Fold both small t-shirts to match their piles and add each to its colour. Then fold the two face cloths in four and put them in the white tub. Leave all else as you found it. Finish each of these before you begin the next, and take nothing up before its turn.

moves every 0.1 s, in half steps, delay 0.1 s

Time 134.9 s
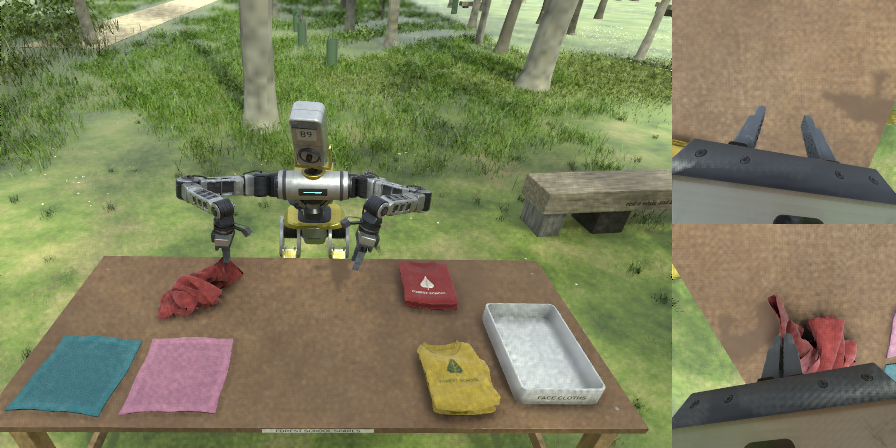C533 R416728546498600499502499400002e370686599 L526715524472595483497516599051e586686585

R551432500495500477500
R551430500491500476500
R549430499489500475500
R549430499489500475500
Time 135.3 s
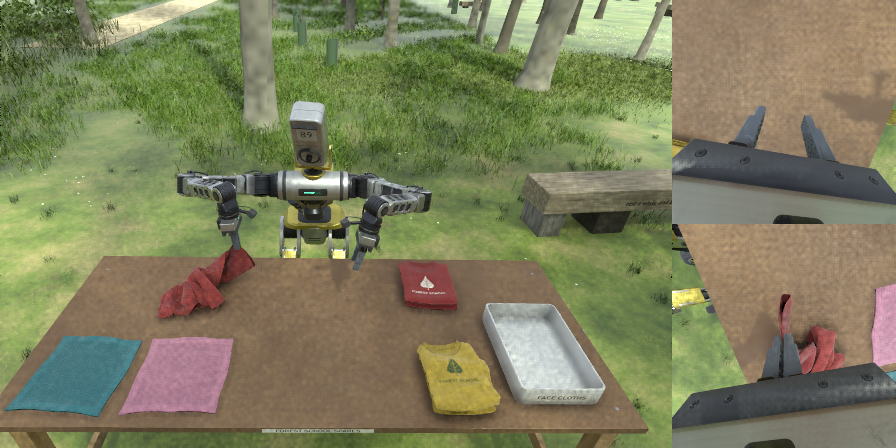C533 R428711546517598493502493400002e371682599 L526715524472594483497516599051e586686585

R549428499487500475500
R547426499485502474500
R542424499485500474500e504478506
R540424499487500475500
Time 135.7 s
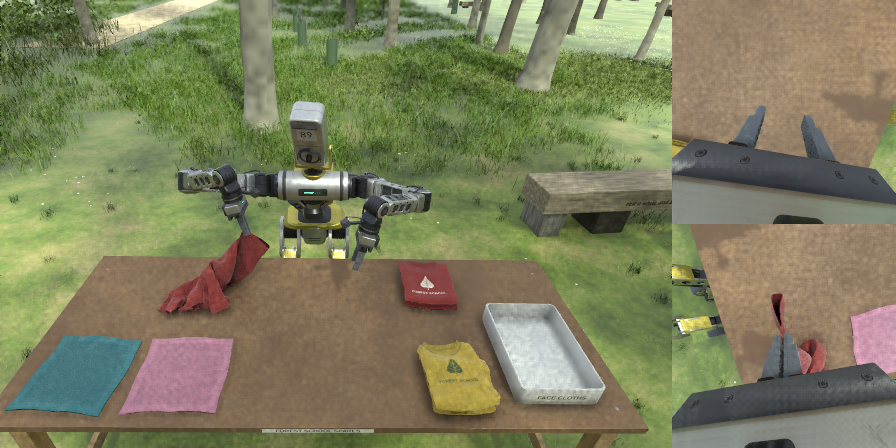C533 R437698546532593485499484401002e372678599 L526715524472595483497516599051e586686585

R539422498487500475500
R537422497487500475500
R534420499487500477500
R534420499487502477500
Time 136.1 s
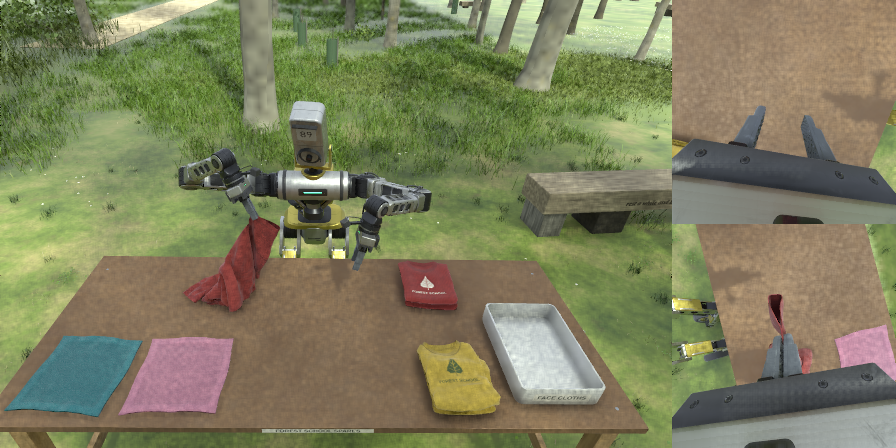C533 R445679545550583476495474403002e374675599 L526715524472595483497516599051e586686585

R534418499485502476500
R532418500485500476500
R530418499487500477500e510478503
R526418498486502479500
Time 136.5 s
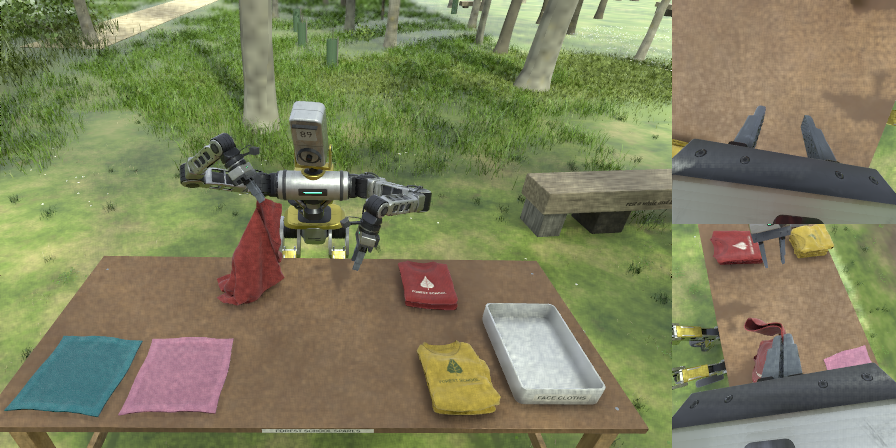C533 R452664545562572468491467406002e377671598 L526715524472595483497516599051e586686585

R526416498484502478500
R524416497484502478500
R521414499486502479500
R520414498486502479500
